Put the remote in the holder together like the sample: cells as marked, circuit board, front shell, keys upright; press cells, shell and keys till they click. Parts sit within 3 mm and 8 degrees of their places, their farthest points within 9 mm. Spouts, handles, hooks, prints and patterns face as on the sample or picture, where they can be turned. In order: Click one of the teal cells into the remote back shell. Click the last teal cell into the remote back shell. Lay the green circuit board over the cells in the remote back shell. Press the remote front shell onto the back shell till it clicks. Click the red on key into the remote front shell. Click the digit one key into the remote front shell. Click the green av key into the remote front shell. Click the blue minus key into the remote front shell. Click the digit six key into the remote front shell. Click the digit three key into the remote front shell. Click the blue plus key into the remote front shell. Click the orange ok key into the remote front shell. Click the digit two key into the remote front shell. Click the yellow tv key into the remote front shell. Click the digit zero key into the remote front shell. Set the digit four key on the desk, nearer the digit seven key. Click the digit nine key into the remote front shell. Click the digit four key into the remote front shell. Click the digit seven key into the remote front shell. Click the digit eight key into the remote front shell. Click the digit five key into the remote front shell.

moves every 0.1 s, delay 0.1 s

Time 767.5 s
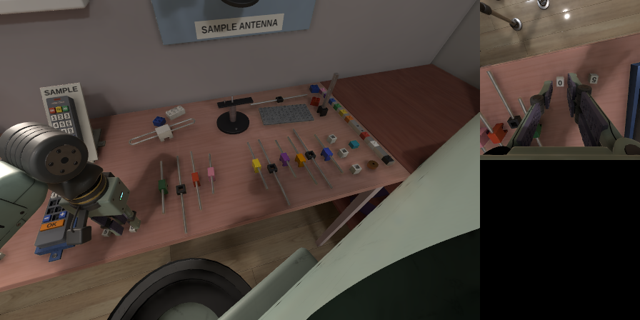C552 R437621294500600500400500493024e410573209

R500509500
hold
hold
hold
R500500500500500500484
hold
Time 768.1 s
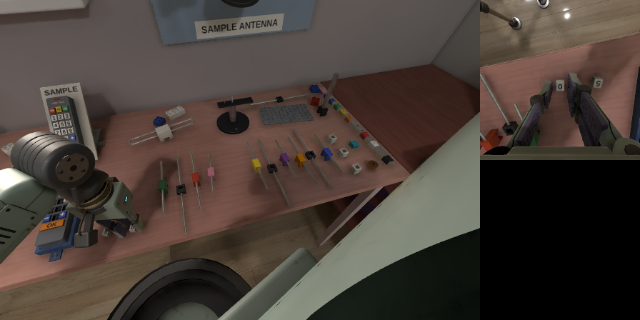C552 R437622294500600500400500493024e409574209

hold
hold
hold
hold
R500500500500500500494
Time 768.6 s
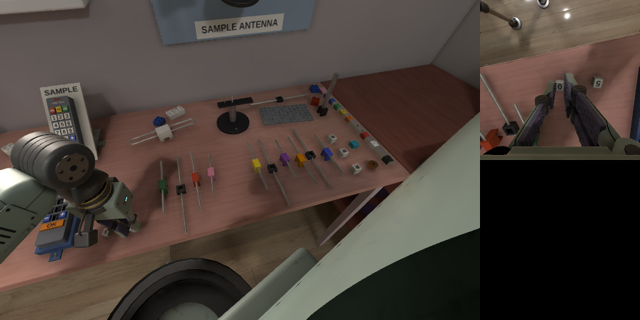C552 R437622294500600500400500493013e409574209

hold
hold
hold
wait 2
R500494500
R500486500500499500500
